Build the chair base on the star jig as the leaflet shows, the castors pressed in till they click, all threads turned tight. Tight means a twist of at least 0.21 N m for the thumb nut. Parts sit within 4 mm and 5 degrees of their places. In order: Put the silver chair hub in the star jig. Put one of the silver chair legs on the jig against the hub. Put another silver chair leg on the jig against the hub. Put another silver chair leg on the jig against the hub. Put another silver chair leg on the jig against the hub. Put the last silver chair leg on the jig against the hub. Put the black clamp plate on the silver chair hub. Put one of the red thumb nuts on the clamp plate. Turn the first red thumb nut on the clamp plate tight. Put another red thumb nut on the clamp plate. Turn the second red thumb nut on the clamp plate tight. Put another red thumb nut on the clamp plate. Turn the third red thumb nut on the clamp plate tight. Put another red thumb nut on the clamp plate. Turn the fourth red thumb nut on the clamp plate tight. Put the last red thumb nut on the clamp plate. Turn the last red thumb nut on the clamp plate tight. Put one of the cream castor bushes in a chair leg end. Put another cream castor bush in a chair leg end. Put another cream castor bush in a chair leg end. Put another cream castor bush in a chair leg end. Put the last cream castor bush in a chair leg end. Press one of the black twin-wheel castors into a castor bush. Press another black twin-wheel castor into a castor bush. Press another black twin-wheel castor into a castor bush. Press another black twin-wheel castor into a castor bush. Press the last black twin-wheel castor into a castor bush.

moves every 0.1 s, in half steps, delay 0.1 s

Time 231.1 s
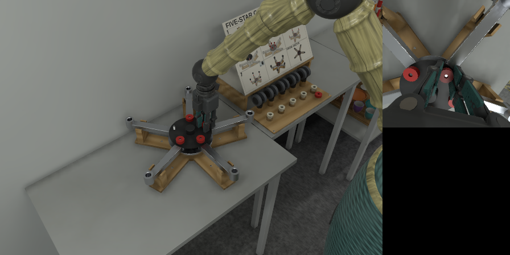C545 R504731483500600500558500418025e573586434

R500504498500530498500
hold
hold
R500504498500498498512
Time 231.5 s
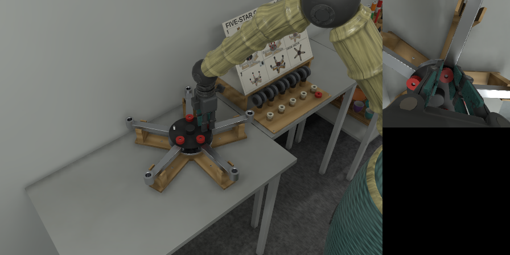C545 R504731483500600500539500408025e569588427

hold
hold
hold
R500498498500494500500
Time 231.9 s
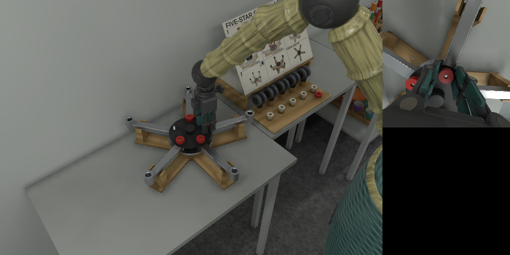C545 R504731483500600500539500408037e568588427

R500498500498466500500e520494535
R500500500498430500500
R502500502500406500500
R500500500500394500500e545494580
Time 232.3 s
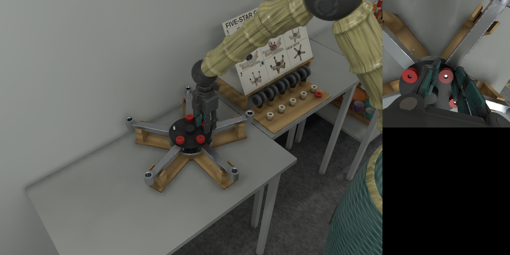C545 R504731483501600500569499428037e572587433

R498498498500390500500
R500500500500390500500
R500500500500390500500
R500500498500390500500e546516588
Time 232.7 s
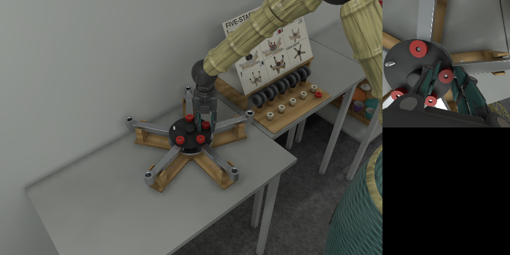C545 R504731483501600500600499503037e581587450

R500500500498390500500
R500500502498390500500
R500498500500390500500
R500498498500390500500
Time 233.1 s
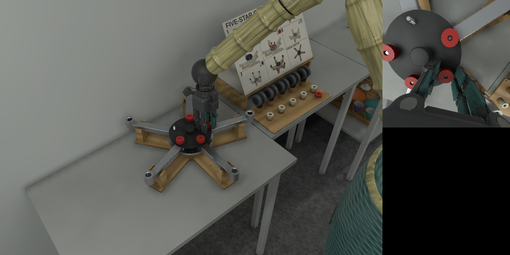C545 R504731483501600500564500577037e591591469

R500500498500390500500e539540581
R500502500500390500500
R500502502498390500500
R498498498498392500500
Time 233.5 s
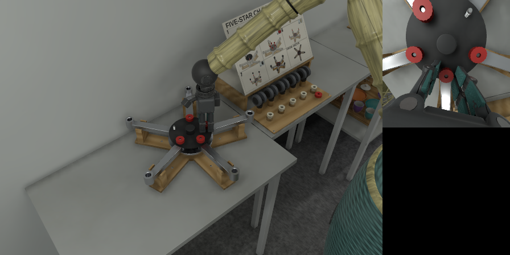C545 R504731483501600500485500599037e599599485

R500498498500390500500e531550564
R500500500500390500500
R500502502500392500500
R500500498500390500500e522550549
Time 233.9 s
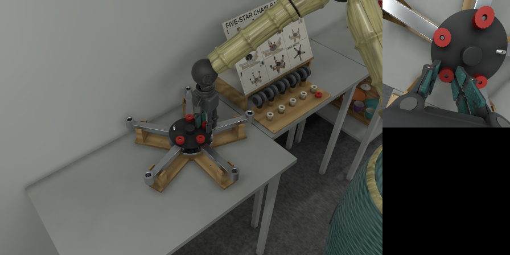C545 R504731483501600500416501555037e605610499

R500500496500388500500
R500500500498390500500
R500500500498392500500e514544534
R500500500500394500500
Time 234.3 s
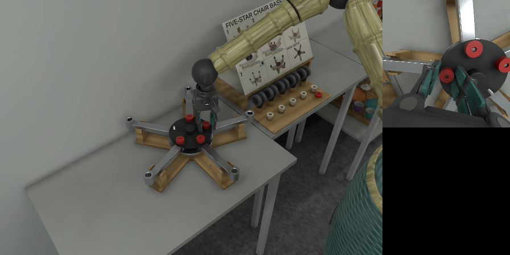C545 R504731483501600500403501474037e609620508

R500500500500418500500e509532523
R500500498500446500479
R498500498500472500500
R500500498500490500500
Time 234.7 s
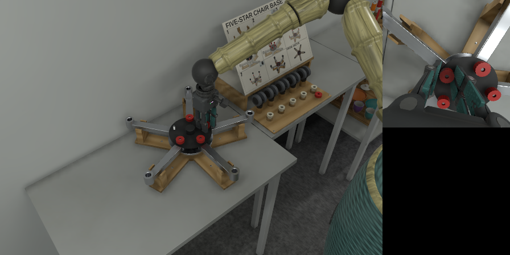C545 R504731483501600500431500428027e611627513

R500500500
R500500500500502500500
R500500500500526500500
R500500500500558500500e497482488
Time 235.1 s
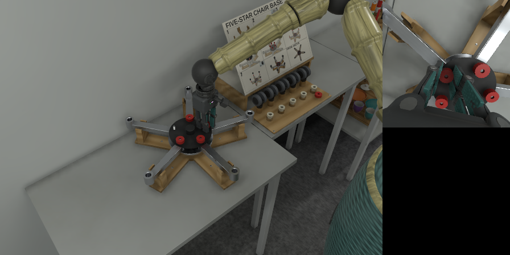C545 R504731483501600500430500428025e611627514

R500500500500584500500
R500500500500598500500
R500500500500606500500e489460471
R500500500500606500500
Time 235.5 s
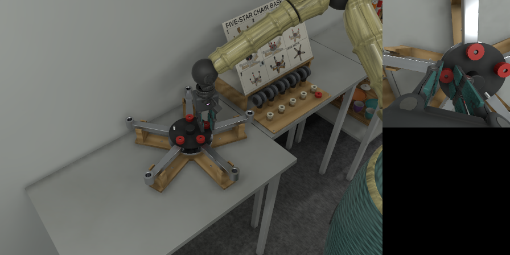C545 R504731483501600500401500485025e609621509

R500502500500606500500e484456462
R500502500500606500500
R500502500500606500500e479456455
R500502500500608498500
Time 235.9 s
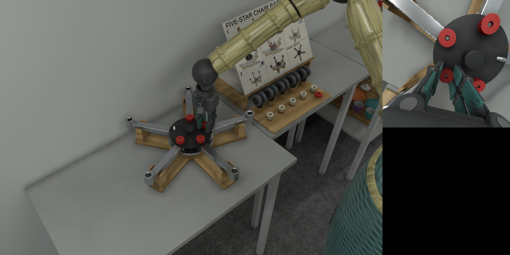C545 R504731483500600499421501562025e606612501

R500502500500608498500e474454445
R500502500500606498500
R500502500500606498500
R500502500500606498500e465460435
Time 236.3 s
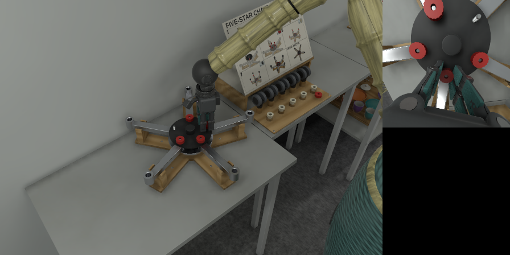C545 R504731483500600500491500600025e601602489

R500504500500608498500
R500504500500606498500
R500504500500606498500e460470427
R500504500500608498500
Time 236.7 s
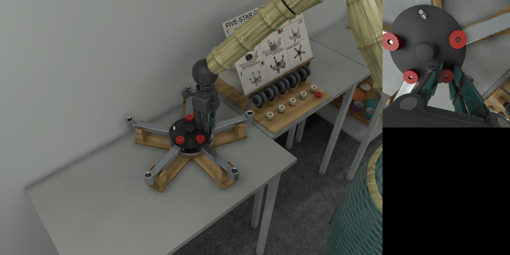C545 R504731483500600500566500575025e593593474

R500504500500606498500
R500504500500606498500
R500506500500606498500e457488422
R500506500500604498500
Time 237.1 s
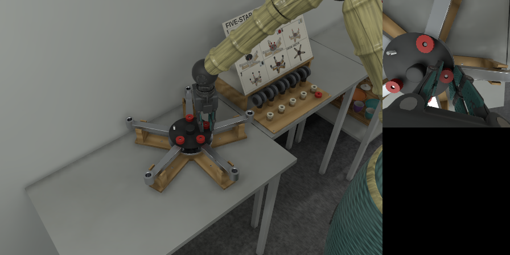C545 R504731483500600500600500504025e585587457

R500506500500596498500
R500506500500582498500
R500506500500552498500
R500506500500522498500
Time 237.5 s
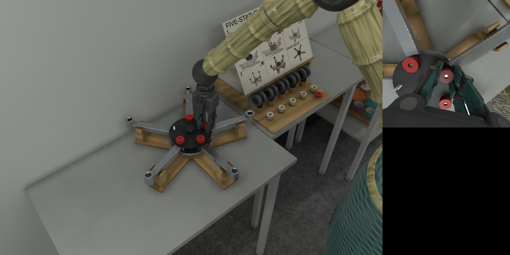C545 R504731483500600500582500443025e577586442

hold
hold
R500506500500504498513
hold
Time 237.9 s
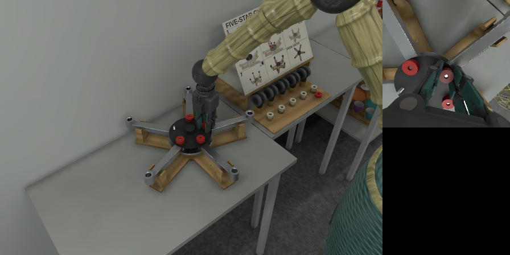C545 R504731483500600500579500439028e576586440

hold
hold
hold
hold
R500480498500498500500
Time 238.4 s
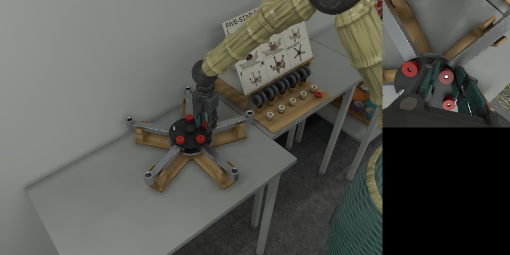C545 R504731483500600500578500438038e575587439

R508460503500496500500e530480500
R544464521500488500500
R584486540500480500500
R604498555500476500500
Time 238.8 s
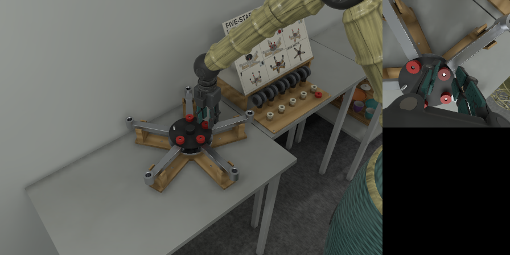C545 R508726485500600500581500441038e581583440

R610500557500474500500
R610500553500472498500e586484558
R610500553500472498500
R612500558500474498500
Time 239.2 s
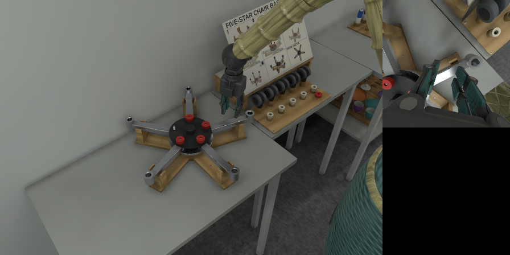C545 R532725497500600500591500458038e599578452

R612498558500474498500
R612498556500472498500
R612500556500472498500e600500544
R612500558500472500500
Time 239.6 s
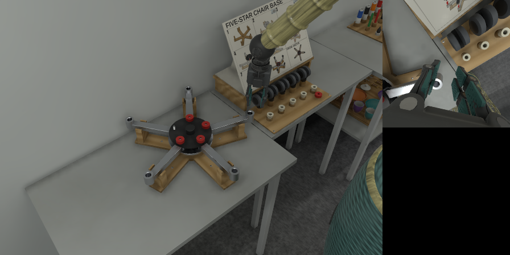C545 R556725509500600499597500477038e620576463

R612500558500474498500
R612498558502474498500
R610498555502472498500e602512526
R612498556502472498500e604516524
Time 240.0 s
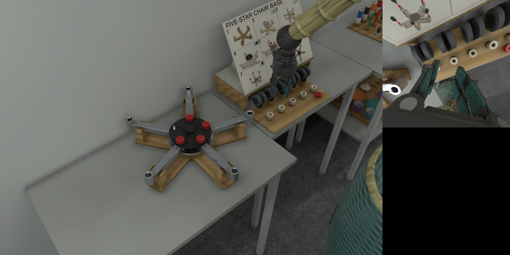C545 R581725522499600499600501497038e643578471

R614500560502474498500e583512512
R612500558500474498500e533498490
R608500555500474498500e496488479
R601512552502474496500e496496496
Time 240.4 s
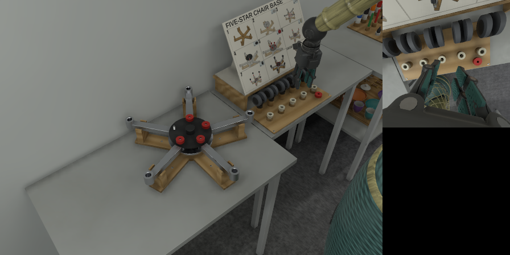C545 R605726534499600499598501518038e661580474

R591528547502478496500e504510515
R570552538500484498500e482518530
R545564526500490498500e457520537
R521560513502494498500e449518536
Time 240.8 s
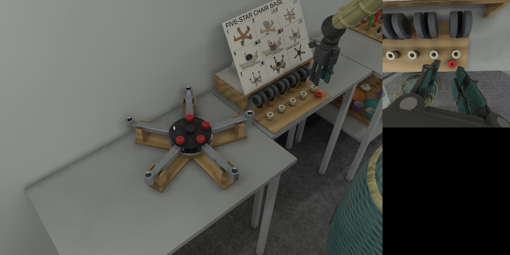C545 R626734545499600499594501534038e659583479

R508548503e462516530
R504526500
hold
hold
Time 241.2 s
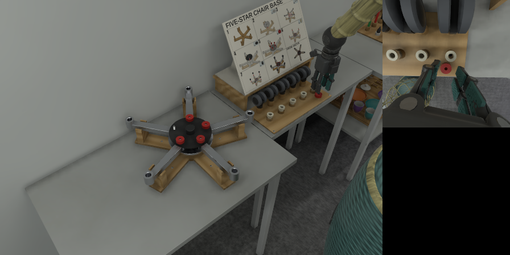C545 R628743546500600499593500536038e655586483

R498498498
hold
hold
R500520498
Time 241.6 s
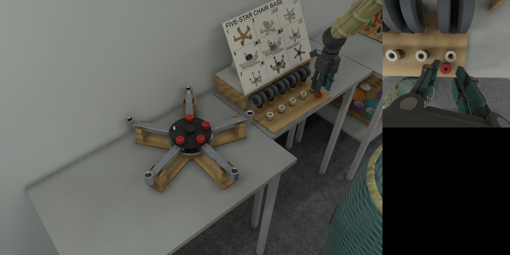C545 R628743546500600500593500536038e655586483

R498542498
R498548498
R500540500
R500520498
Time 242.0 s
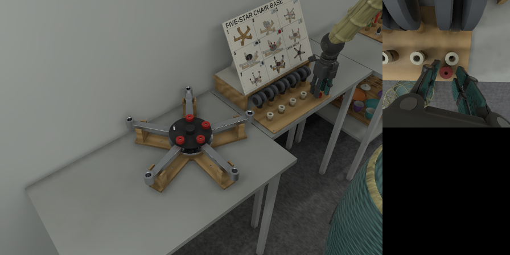C545 R628750545500600499593500536038e652589488

hold
R498498498
R500500500500500500478
R500500500
